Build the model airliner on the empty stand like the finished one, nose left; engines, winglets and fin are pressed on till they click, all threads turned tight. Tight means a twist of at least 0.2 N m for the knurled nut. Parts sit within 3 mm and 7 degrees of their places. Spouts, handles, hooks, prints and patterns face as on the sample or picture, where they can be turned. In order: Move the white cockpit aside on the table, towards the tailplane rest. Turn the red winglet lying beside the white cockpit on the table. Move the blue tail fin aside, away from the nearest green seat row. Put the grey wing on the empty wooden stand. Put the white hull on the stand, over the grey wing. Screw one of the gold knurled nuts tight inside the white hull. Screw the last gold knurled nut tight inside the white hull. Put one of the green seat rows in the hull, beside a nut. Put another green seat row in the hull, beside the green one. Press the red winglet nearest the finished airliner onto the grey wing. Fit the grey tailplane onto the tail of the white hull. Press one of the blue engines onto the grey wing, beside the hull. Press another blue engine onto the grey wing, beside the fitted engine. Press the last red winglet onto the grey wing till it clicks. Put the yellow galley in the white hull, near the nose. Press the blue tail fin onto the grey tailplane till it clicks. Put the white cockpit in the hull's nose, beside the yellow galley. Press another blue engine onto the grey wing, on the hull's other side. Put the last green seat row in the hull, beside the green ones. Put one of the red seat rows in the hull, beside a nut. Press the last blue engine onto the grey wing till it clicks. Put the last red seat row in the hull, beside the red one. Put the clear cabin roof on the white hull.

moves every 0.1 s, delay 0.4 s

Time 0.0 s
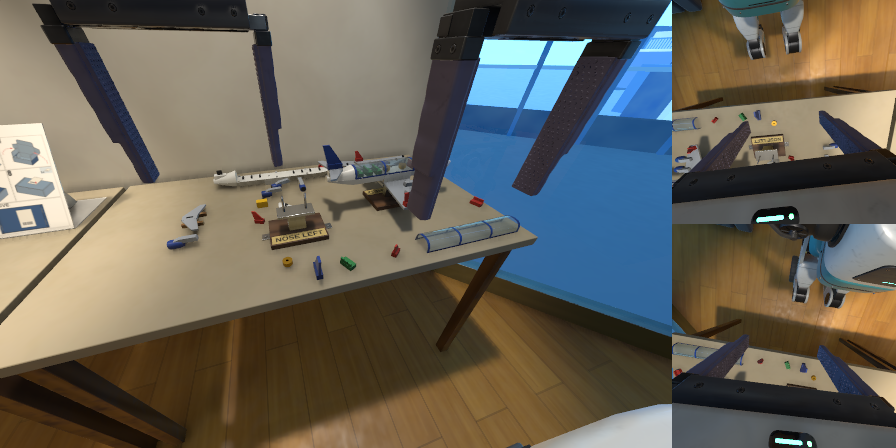C537 R530533300500600500405500469128e596485270 L459531315500600500405500469128e422483253 E481537

hold
R500497500 L500497500
R500491500e500491500 L500491500e500491500
R500483500e500482500 L500483500e500482500
R500477500e499478500 L500476500e501478500
R500475500e499478500 L500475500e502479500
R500476500e499479500 L500477500e501480500
R500481500e500480500 L500481500e500481500
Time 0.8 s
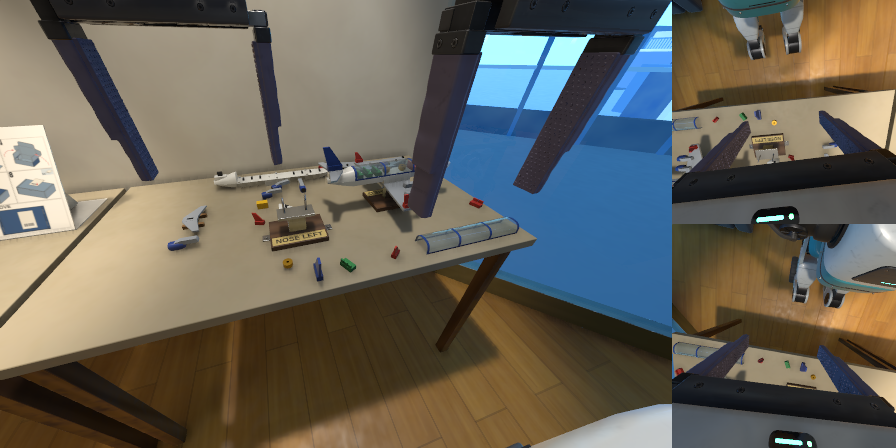C537 R530533300500600500405500469128e596485270 L459531315500600500405500469128e422483253 E481537

R500483500e500481500 L500482500e499481500
R500486500e502482501 L500486500e497481500
R500493500e502488501 L500493500e497487500
hold
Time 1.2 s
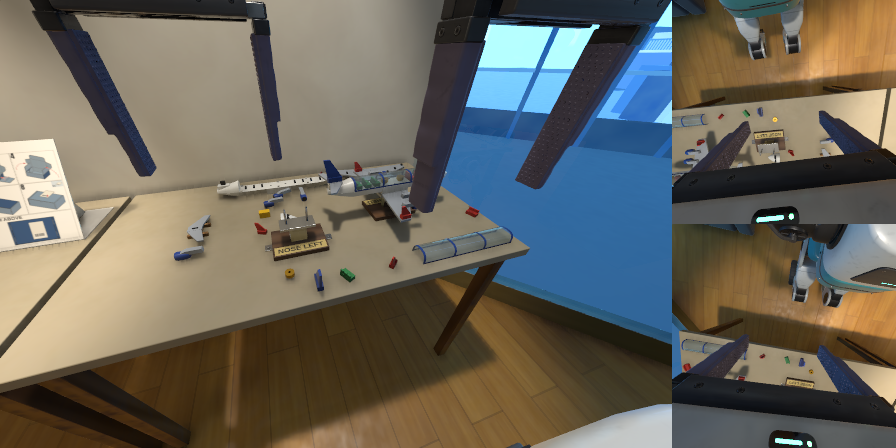C537 R530532300500600500405500469128e596485270 L459529315500600500405500469128e422483253 E481537

hold
hold
hold
E501501
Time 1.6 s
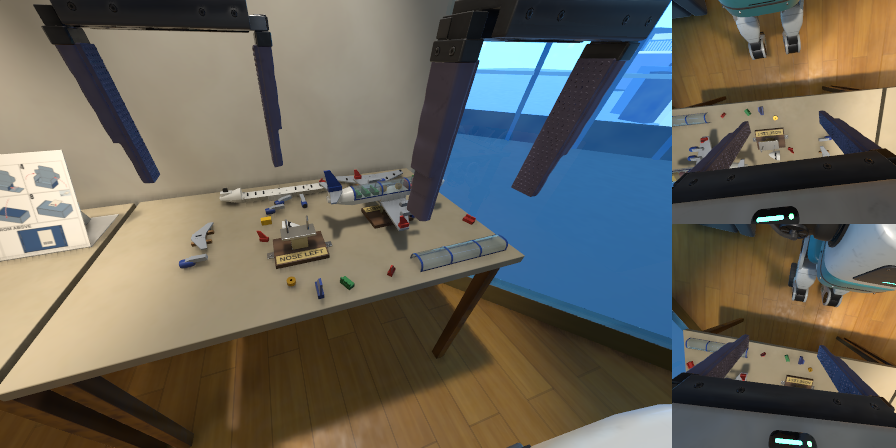C537 R530534300500600500405500469128e596485270 L459532315500600500405500469128e421484253 E481537

E516510
E542525
E565540
E571544
E554534
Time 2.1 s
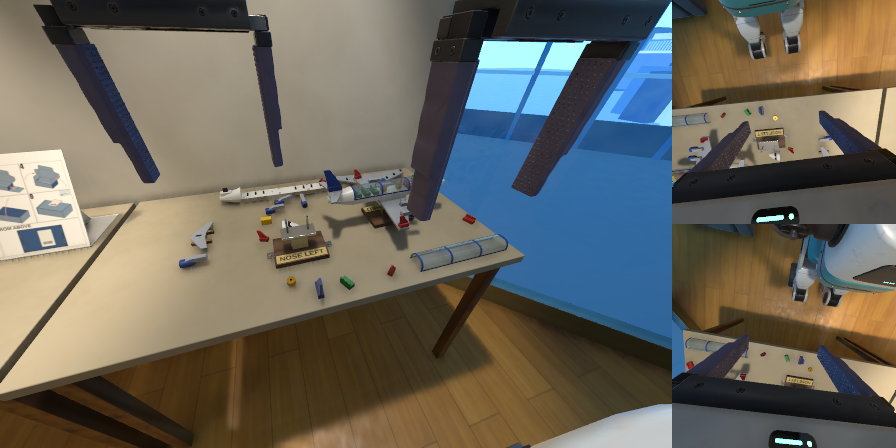C537 R530534300500600500405500469128e596485269 L459531315500600500405500469128e422484253 E481537

hold
hold
hold
hold
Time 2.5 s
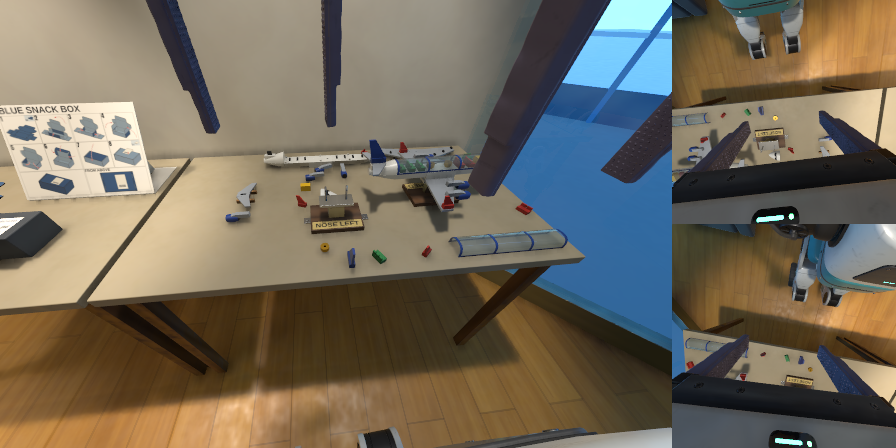C546 R547530289500600500400500494128e603482243 L482528322500600500400500494128e430480271 E496546

hold
hold
hold
hold
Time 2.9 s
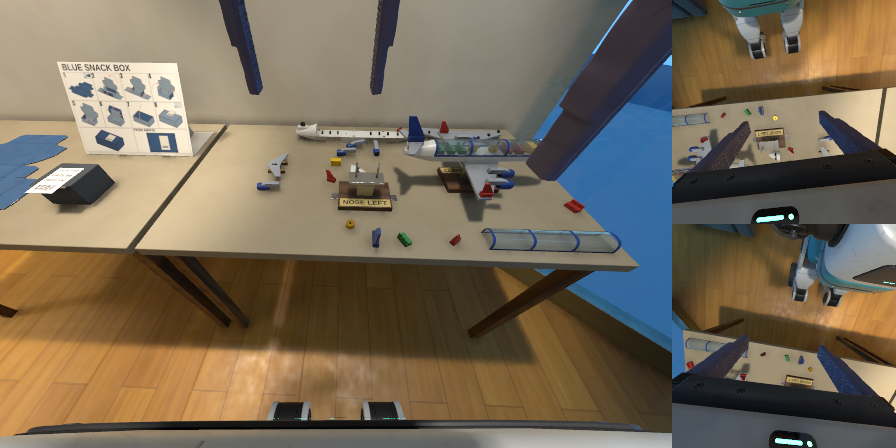C549 R551529286500600500400500501128e604481236 L488527323500600500400500501128e433479276 E500549

R502499500500501500500
R504499501501502501500
R507498501501504502500
R509498501501505502500e504502490
R512498501502507502500e504502487
R514497501502508503500e507505487
R516497501502509504500e509507486
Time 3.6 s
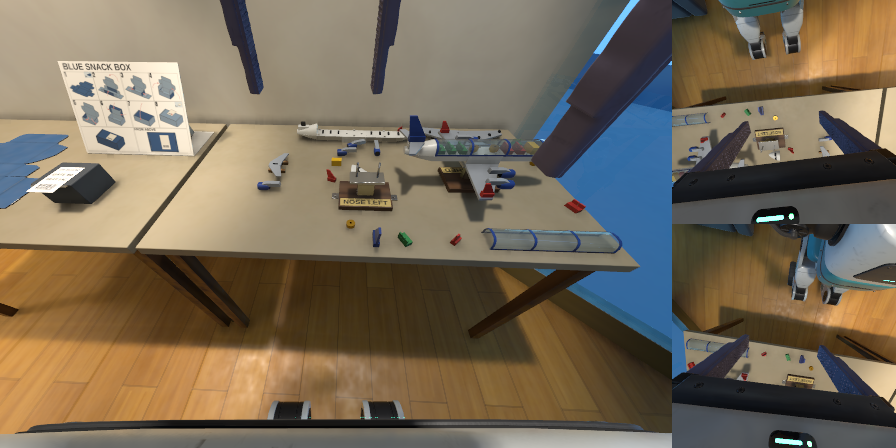C549 R553529286498600501400498504128e605482235 L488527323500600500400500501128e433479276 E500549

R518497502502510505500e510509485
R519498501502510505500e511511483
R521499500502511506500e511513482
R522500500502512507500e512515481
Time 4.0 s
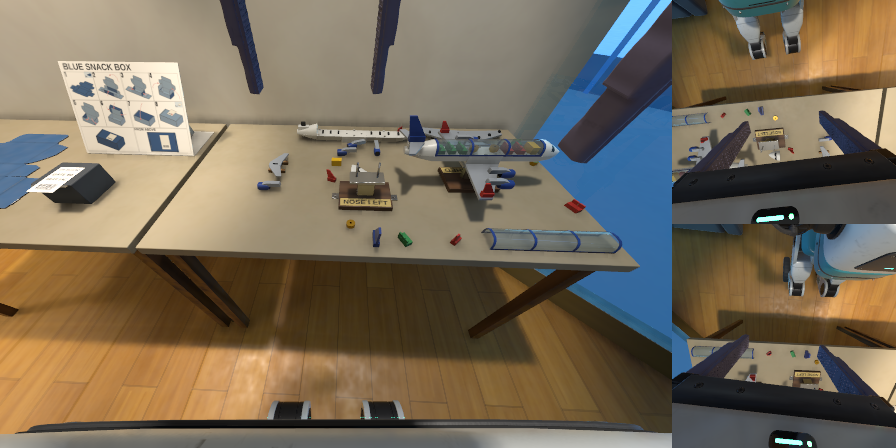C549 R559528287494600504402493516128e608484229 L488527323500600500400500501128e433479276 E500549

R523501500502512508500e513517482
R522503500502512508500e514520483
R521506499501512509500e513522484
R520508499500512511500e513524486
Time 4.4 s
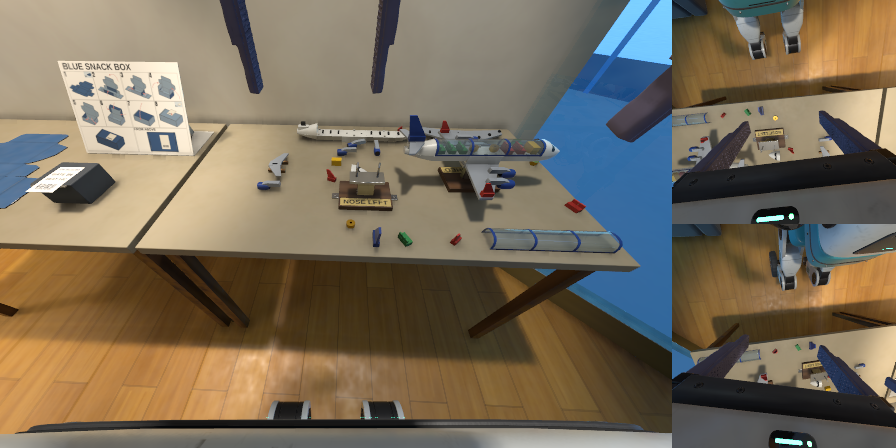C549 R568527287485598510407482532128e614490221 L488527323500600500400500501128e433479276 E500549

R519509501500511511500e513526488
R516512502500510511500e513528491
R513514503499509512500e512530494
R509515504498507513500e511530499
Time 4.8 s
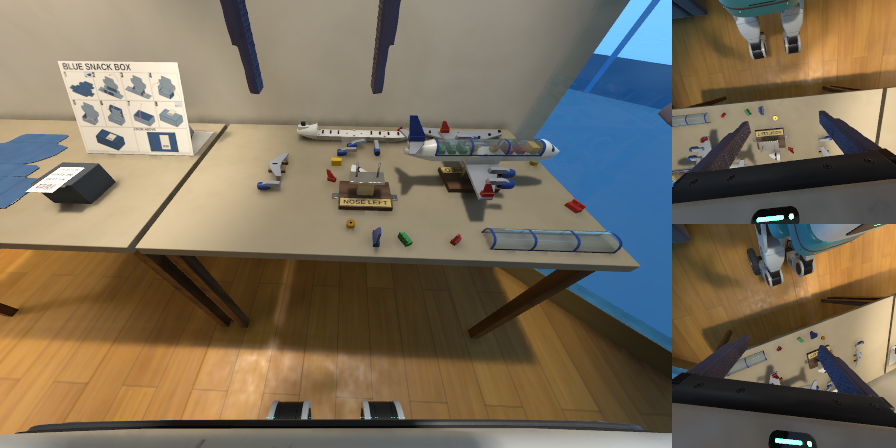C549 R577529286472595516419468548128e620501214 L488527323500600500400500501128e433479276 E500549

R505517505497505512500e511531504
R501518507496504512500e510530507
R496518509496503511500e508528511
R491518511496502510500e507528515
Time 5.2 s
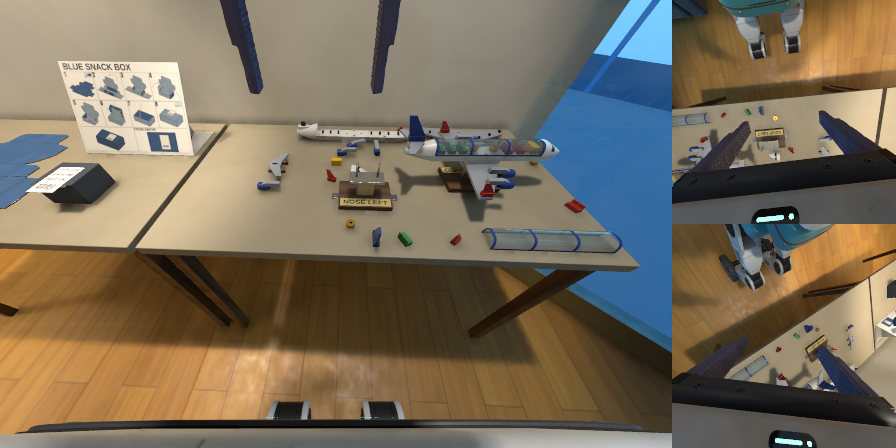C549 R583535288456588520434453559128e626514211 L488527323500600500400500501128e433479276 E500549

R486517512495500509500e506526520
R483516512494498508500e505522524
R480515513494497506500e503518527
R477513513494497504500
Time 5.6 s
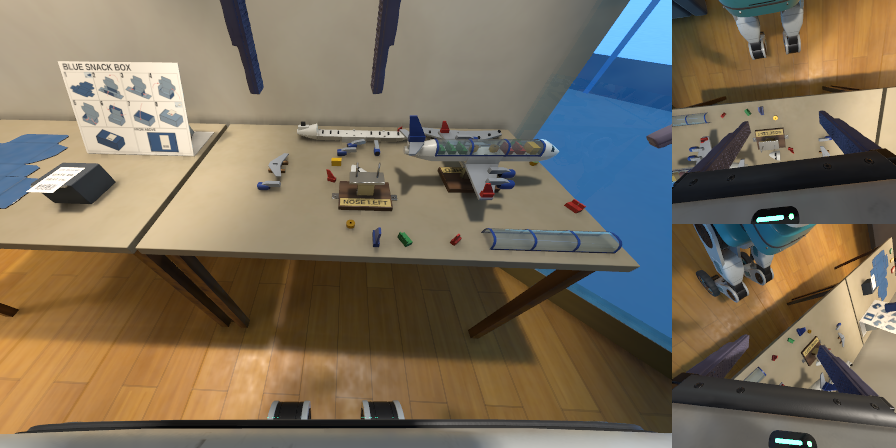C549 R582543292442579517446446565128e630528216 L488527323500600500400500501128e433479276 E500549

R477513513493498503500e499511529
R479512514492500501500e497504528 Le499499500
R480511515491501498500e496498528 Le500501500
R479510515491502496500e493494531
